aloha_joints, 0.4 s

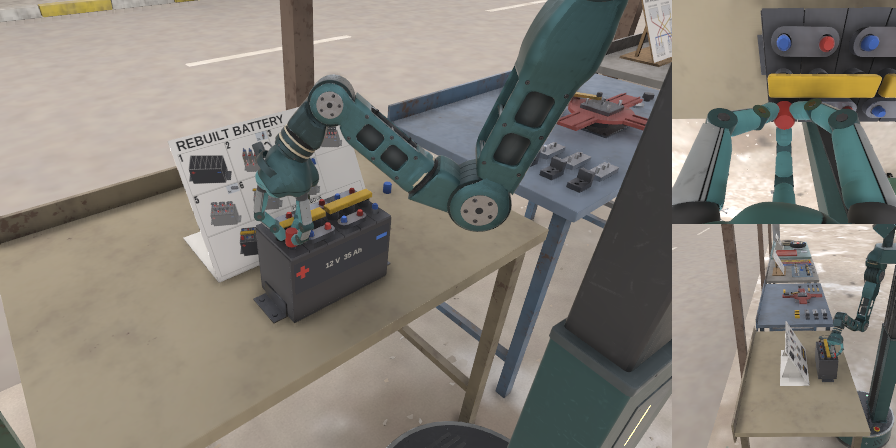R joints -45 7 120 12 -89 166, 327 279 187, 0 0 -100, -45 -89 0, 15, tips 0 -15 151, 14 8 151, -15 8 151. Torso joints 828. Base. Camera -262 576 664, 68 -45 -57, -55 -84 1
[-0.785, 0.122, 2.100, 0.205, -1.552, 2.892, 0.10, 0.000, -0.015, 0.151, 0.014, 0.008, 0.151, -0.015, 0.008, 0.151, 0.828, 0.000, 0.000, 0.000]

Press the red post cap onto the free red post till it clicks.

[-0.785, 0.113, 2.086, 0.205, -1.528, 2.887, 0.21, -0.001, 0.016, 0.130, -0.024, -0.013, 0.116, 0.023, -0.016, 0.116, 0.828, 0.000, 0.000, 0.000]
